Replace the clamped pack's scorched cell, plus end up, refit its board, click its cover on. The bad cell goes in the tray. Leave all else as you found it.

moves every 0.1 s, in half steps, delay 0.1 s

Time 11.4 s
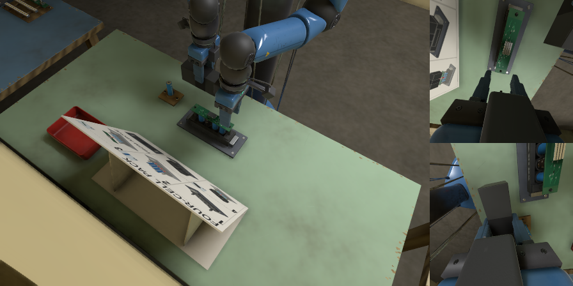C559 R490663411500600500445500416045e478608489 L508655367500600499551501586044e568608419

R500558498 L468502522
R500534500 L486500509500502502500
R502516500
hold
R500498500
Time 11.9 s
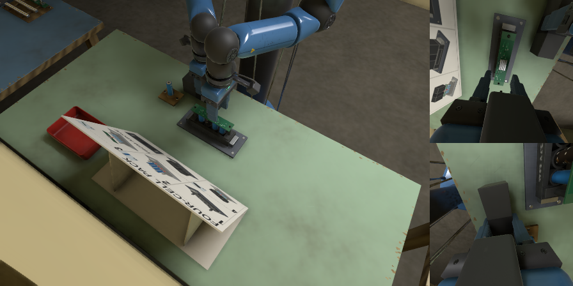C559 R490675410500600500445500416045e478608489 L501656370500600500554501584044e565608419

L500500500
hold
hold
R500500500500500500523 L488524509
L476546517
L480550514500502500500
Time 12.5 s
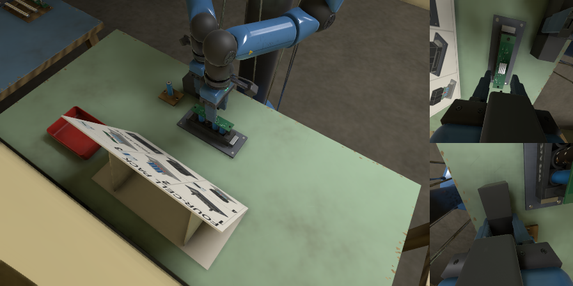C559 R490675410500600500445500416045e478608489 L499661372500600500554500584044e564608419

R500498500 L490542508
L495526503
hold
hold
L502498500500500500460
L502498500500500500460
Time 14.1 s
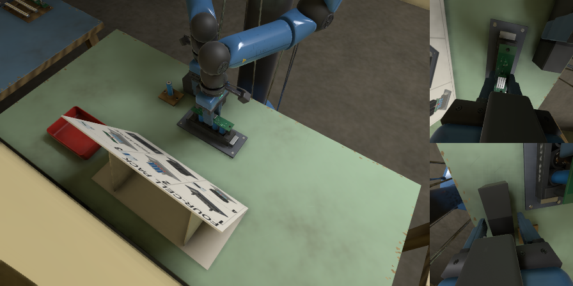C559 R490675410500600500445500416068e478608489 L497667373500600500555500583029e563608419

R500494500 L502468500
R500466502 L504454499
R500436502 L509452496
R502422500 L522464486
R501422494500500500468 L539482474
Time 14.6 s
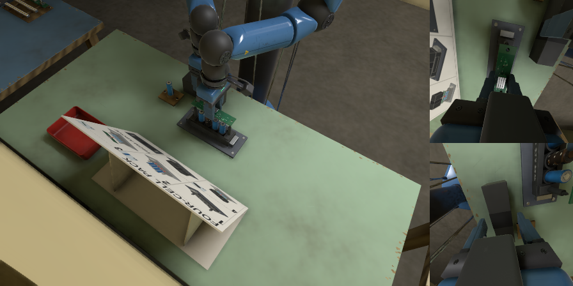C559 R490665410500600500445500416068e478608489 L499657372500600500555501583029e564608419

R501440476 L558494462
R504466456 L572498453
R507486432 L580500446
R508498412 L580500444
R508502401 L580500446
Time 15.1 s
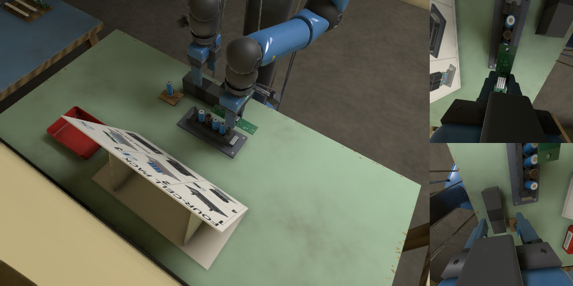C559 R491654401500600500445500416057e479610479 L515656362499600500555500583029e570609419

R508502401 L577500450
R507502413 L567500458
R505502433 L551500466
R502500464 L527498481
L507498495
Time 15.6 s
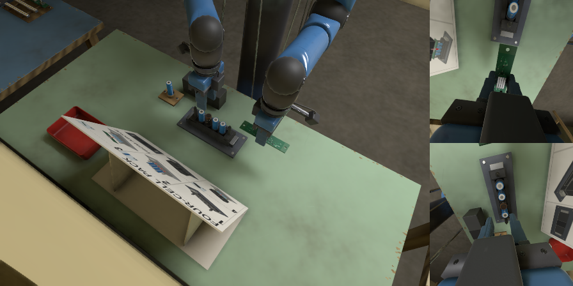C559 R493655377500600500445500416036e483608455 L534656349499600500555500583029e573609418

hold
hold
hold
hold
hold
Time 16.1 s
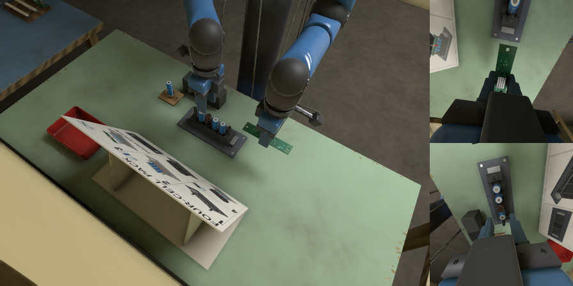C559 R493655376500600500445500416036e483608454 L535656349500600500555500583029e573609418

R502502500
hold
hold
hold
R505522497
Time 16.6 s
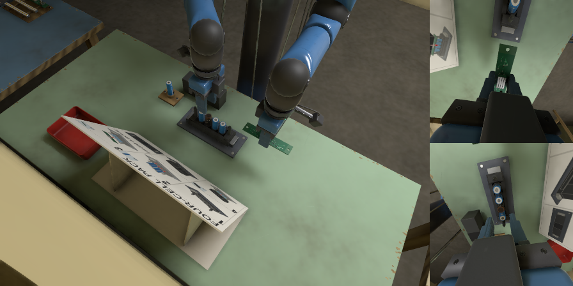C559 R493655376500600500445500416036e483608454 L535656349500600500555500583029e573609418

R508544494
R507550495
R502546498
R500544500
R500538500
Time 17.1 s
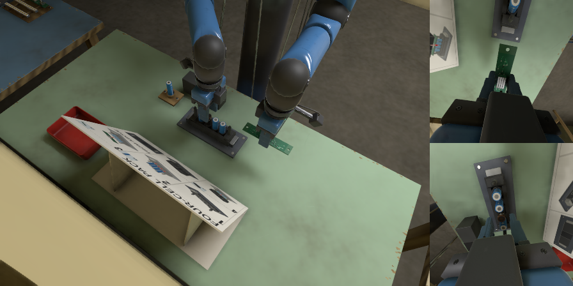C559 R494665375500600500445500416036e483608454 L535656348500600500555500583029e573609418

R500520500
hold
R500500500
R500500500500500500464
hold
hold
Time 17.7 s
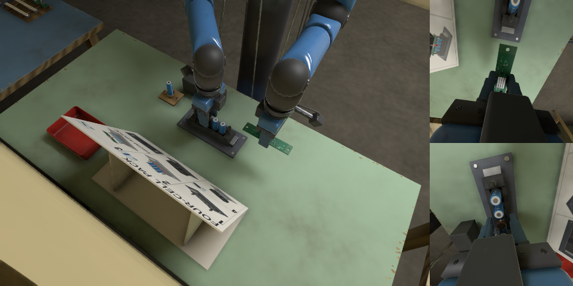C559 R494671375500600500445500416034e483608454 L535656349500600500555500583029e573609418

hold
hold
hold
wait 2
R500476500
R500450500
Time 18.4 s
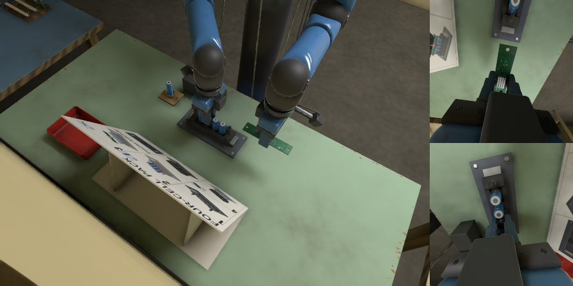C559 R494670375500600500445500416017e483608454 L535656348500600500555500583029e573609418

R500430500
R500420500
R494424501
R484438500
R465462500
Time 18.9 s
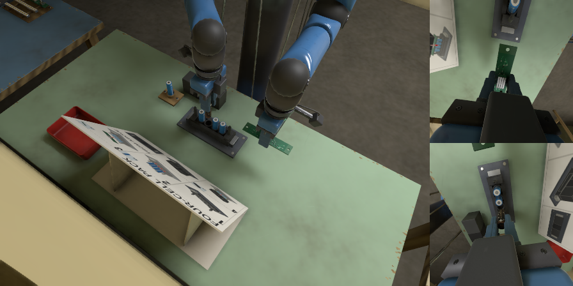C559 R494653375500600500445499416017e483608453 L535656349500600500555500583029e573609418

R443484499
R420498498
R404504497
R398506497
R398504497
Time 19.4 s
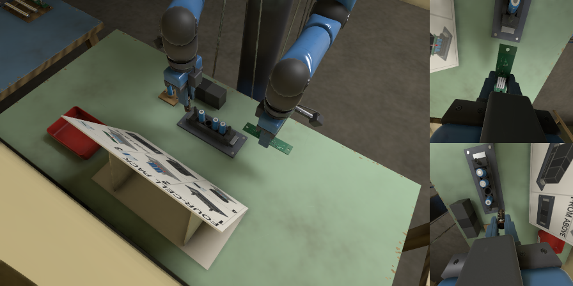C559 R476648374500600500445500416017e480608452 L535656349500600500555500583029e573609418

R396504497
R396504497
R398504497
R398506497
R396504497
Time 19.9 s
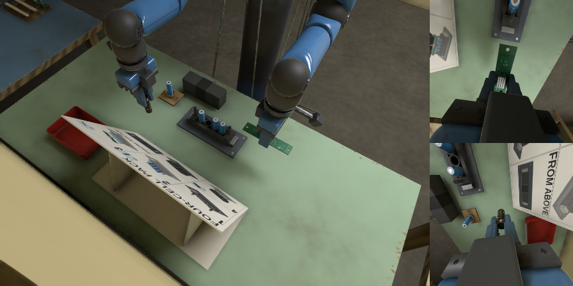C559 R448649374501600500445500416017e473606448 L535656349500600500555500583029e573609418

R396504499
R398504497
R398504497
R398504497
R402506496
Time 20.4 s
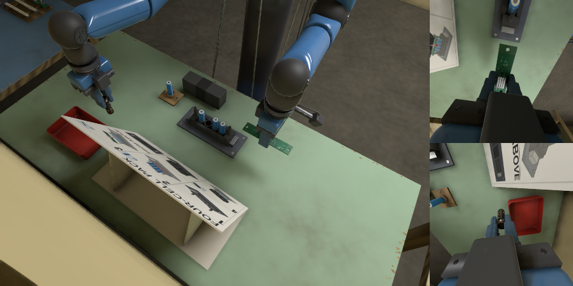C559 R419651373501600500445500416017e461602440 L535656349500600500555500583029e573609418

R416514498
R435524498
R461538499
R484544500
R496528499500500502500
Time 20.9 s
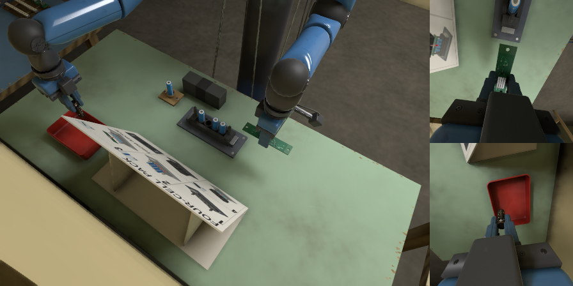C559 R399658373500600500445500416017e449596434 L535656348500600500555500583029e573609418

hold
hold
hold
R500522500
R500542500
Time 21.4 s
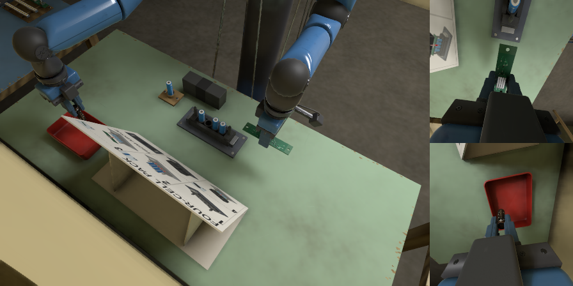C559 R398661372500600500445500416017e449596434 L535656349500600500555500583029e573609418

R500546500
R500540500
R500532500
R500522500500500500519
R502510500
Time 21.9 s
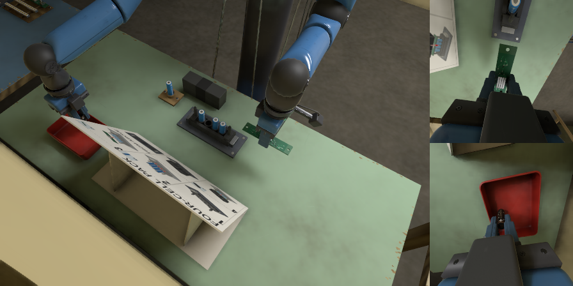C559 R398672372500600500445500416017e448594432 L535656348500600500555500583029e573609418

R502502500
hold
hold
hold
R500464500
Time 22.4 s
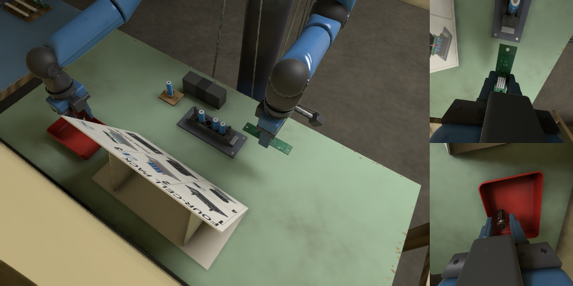C559 R399673372500600500445500416036e448594432 L535656349500600500555500583029e573609418

R503430503
R516424512
R532432524500500500500
R551456536
R569480548
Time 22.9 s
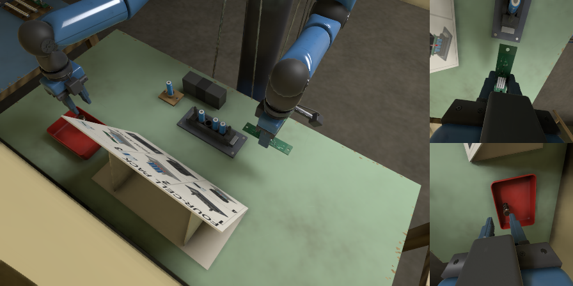C559 R405656377499600500445499416036e455600440 L535656349500600500555500583029e573609418

R581496557
R588502563
R590502565
R590502565
R592502564
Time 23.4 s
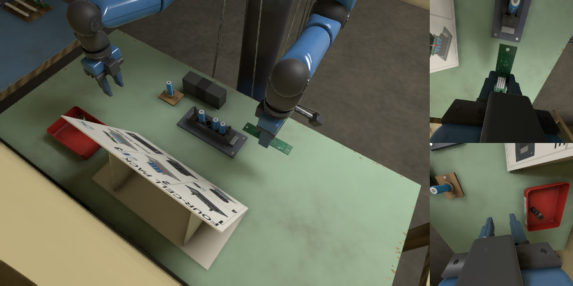C559 R426656391499600500445499416036e469608455 L535656349500600500555500583029e573609418

R592502564
R590502563
R586502563
R576502554
R558502542
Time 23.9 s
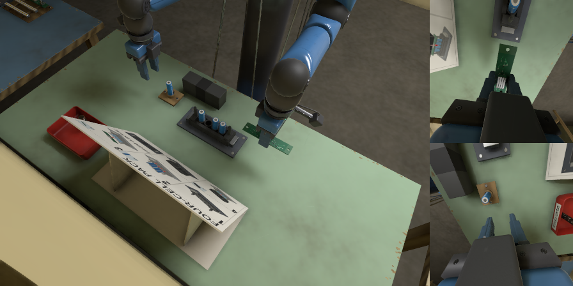C559 R450656409499600500445499416036e484610478 L535656349500600500555500583029e573609418

R532502524
R510502508
R502500500
hold
hold
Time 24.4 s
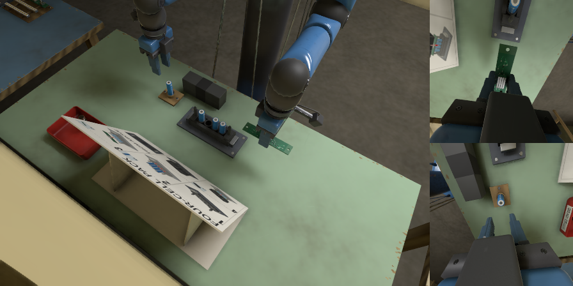C559 R456657413500600500445500416036e486609486 L535656348500600500555500583029e573609418

hold
hold
hold
R515518487
R528538476
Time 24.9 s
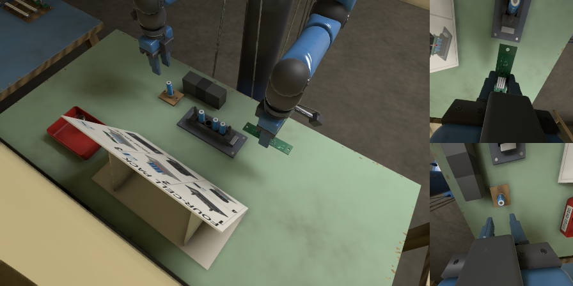C559 R457657413500600500445500416036e486609486 L535656349500600500555500583029e573609418

R523546479
R513550489
R507550495
R502542500
R500524502
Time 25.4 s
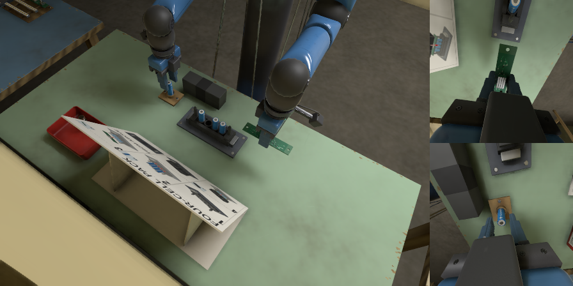C559 R461670409500600501445500416036e484609485 L535656348500600500555500583029e573609418

hold
hold
R500498500500500500464
hold
R500500500
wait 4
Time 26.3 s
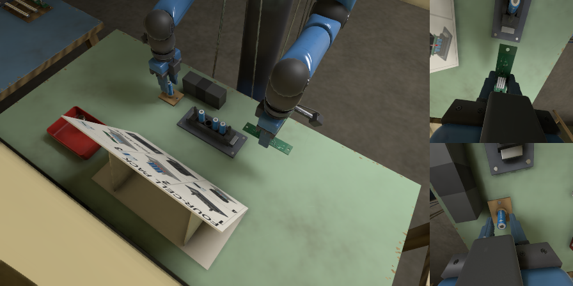C559 R461672409500600500445500416036e485609485 L535656349500600500555500583029e573609418

hold
hold
hold
hold
hold
R500474500
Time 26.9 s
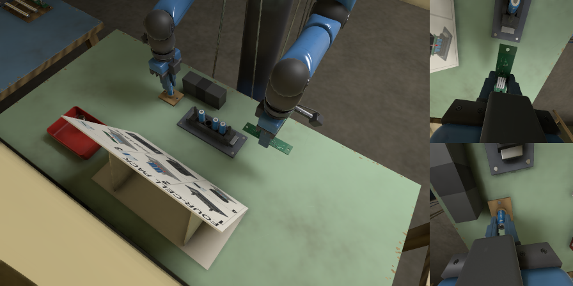C559 R461672409500600500445500416017e485609485 L535656349500600500555500583029e573609418

R500446500
R502424500
R504412499
R513418487
R525432473
